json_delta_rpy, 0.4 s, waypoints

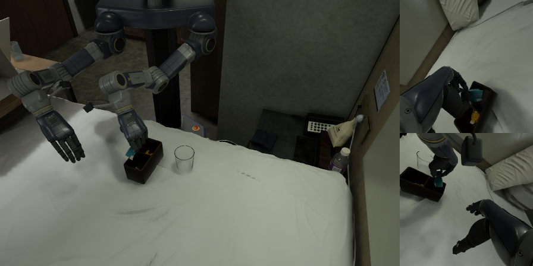R 649 -253 825, 0 0 -100, 67 74 0, 96, tips 15 -10 124, 21 103 125, 4 104 125, -13 103 122, -28 102 103. L 626 -53 788, -1 3 -100, -85 -52 0, 0, tips 17 -35 106, 19 -53 109, 7 -44 67, -10 -42 59, -22 -41 54. Base. Camera 1294 149 1481, -73 3 -68, 3 100 1

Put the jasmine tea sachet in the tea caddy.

{"right": {"thumb": {"thumb_x": 0.1, "thumb_y": -0.5, "thumb_z": -0.5}, "index": {"index_x": 0.0, "index_y": 0.2, "index_z": 0.3}, "middle": {"middle_x": 0.1, "middle_y": -0.1, "middle_z": 0.8}, "ring": {"ring_x": 0.0, "ring_y": 0.2, "ring_z": 0.0}, "little": {"little_x": -0.2, "little_y": 0.2, "little_z": 0.1}}, "left": {"position": {"x": -0.4, "y": 0.9, "z": -19.3}, "rotation": {"roll": 0.1, "pitch": 0.1, "yaw": -1.4}, "thumb": {"thumb_x": 0.6, "thumb_y": -4.1, "thumb_z": -1.9}, "index": {"index_x": 0.8, "index_y": 4.2, "index_z": -2.3}, "middle": {"middle_x": 0.0, "middle_y": -0.1, "middle_z": 0.2}, "little": {"little_x": 0.2, "little_y": 0.0, "little_z": 0.1}}}
